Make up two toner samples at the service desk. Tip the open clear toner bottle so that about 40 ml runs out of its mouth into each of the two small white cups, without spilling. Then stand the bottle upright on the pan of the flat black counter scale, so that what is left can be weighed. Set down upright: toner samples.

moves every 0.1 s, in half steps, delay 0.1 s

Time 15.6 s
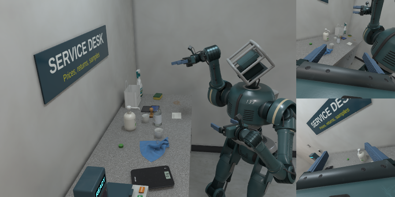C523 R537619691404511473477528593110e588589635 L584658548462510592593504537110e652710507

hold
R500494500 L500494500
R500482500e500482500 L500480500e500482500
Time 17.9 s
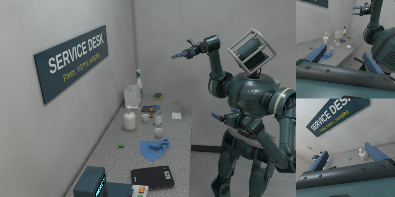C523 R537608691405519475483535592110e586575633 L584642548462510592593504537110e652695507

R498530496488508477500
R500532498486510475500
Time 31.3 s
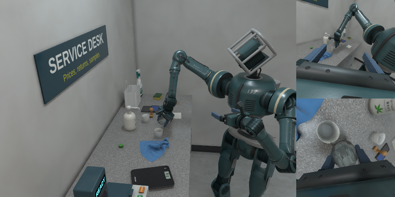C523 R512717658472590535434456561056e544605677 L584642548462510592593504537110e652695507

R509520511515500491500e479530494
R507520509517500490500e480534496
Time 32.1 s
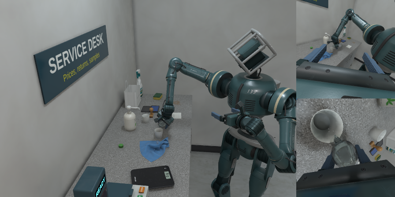C523 R514721661484583554427453550056e537616674 L583642548462510592593504537110e652695507

R500498502506500495500e496510498
R500496500506500497500
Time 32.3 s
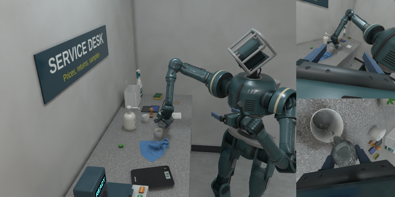C523 R514721661486581556426453549056e537617674 L584642548462510592593504537110e652695507

R502498500504500498500
hold
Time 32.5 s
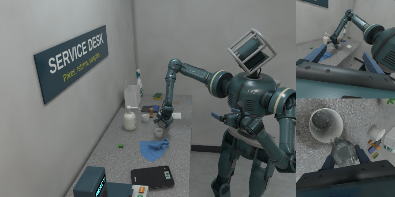C523 R514721661487580558426453548056e536618674 L584642548462510592593504537110e652695507

R500498500502500498500
hold
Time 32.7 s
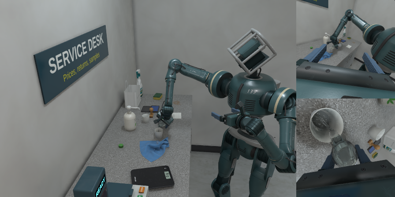C523 R514721661487580559426453548056e536618673 L584642548462510592593504537110e652695507

R500498500502500500500
R500498500502500500500
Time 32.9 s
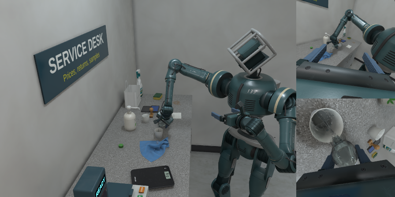C523 R514721661488580559425453547056e536618673 L584642548462510592593504537110e652695507

hold
R500498500502500500500
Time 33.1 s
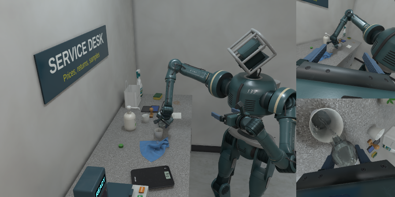C523 R514721661487579560425453547056e536618672 L584642548462510592593504537110e652695507

hold
R500498500502500498500
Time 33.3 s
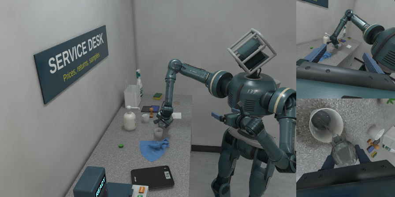C523 R514720661488579560425453546056e536618672 L584642548462510592593504537110e652695507

hold
hold
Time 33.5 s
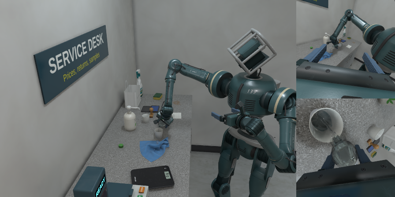C523 R514720661488579560425453546056e536618672 L584642548462510592593504537110e652695507

hold
hold
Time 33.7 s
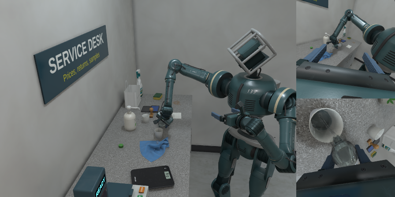C523 R514720661488579561425453546056e536618672 L584642548462510592593504537110e652695507

R500498500502500500500
hold
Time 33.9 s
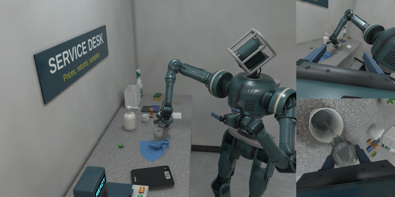C523 R514720661488579561425453546056e536618672 L584642548462510592593504537110e652695507

hold
R502500500502500498500
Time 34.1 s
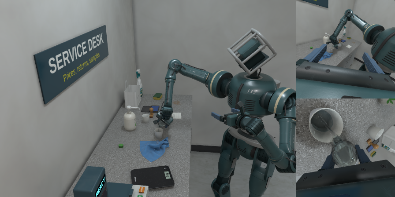C523 R514720661488578561425453546056e536618671 L584642548462510592593504537110e652695507

hold
R500498500
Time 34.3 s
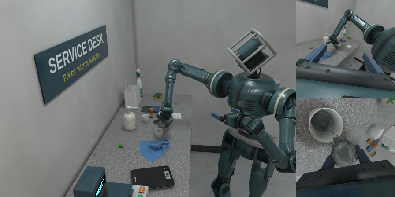C523 R514720661489578562425453546056e536618671 L584642548462510592593504537110e652695507

hold
R500502500493500507500
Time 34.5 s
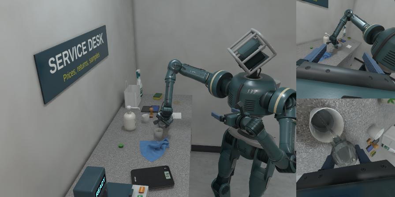C523 R514720661489578562424453546056e536618671 L584642548462510592593504537110e652695507

R498508498481500514500
R498506496473500516500
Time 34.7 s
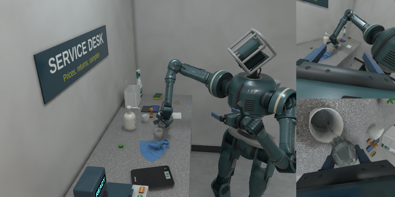C523 R514720661488579560425453546056e536618672 L583642548462510592593504537110e652695507

R497502494469500517500
R495490490470500519500
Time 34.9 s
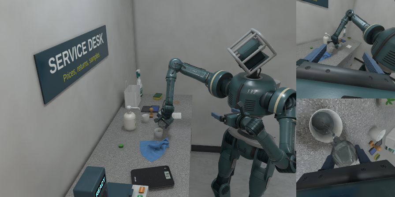C523 R514721661483583552428453551056e538617678 L584642548462510592593504537110e652695507

R493478489472500519500
R495478488479500514500
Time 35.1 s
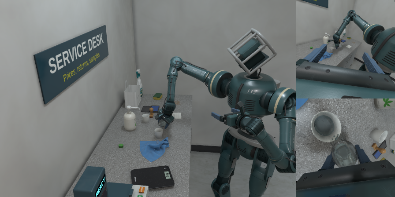C523 R513721660477588542431454556056e541617685 L584642548462510592593504537110e652695507

R497484492487500509500
R498492496
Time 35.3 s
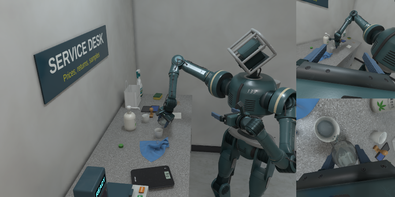C523 R513718659471590534434456561056e544616691 L584642548462510592593504537110e652695507

R498498498498500500500
hold
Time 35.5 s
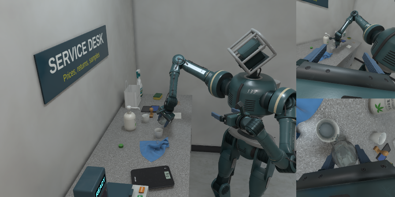C523 R512717658470590532435456562056e545616693 L584642548462510592593504537110e652695507

hold
hold
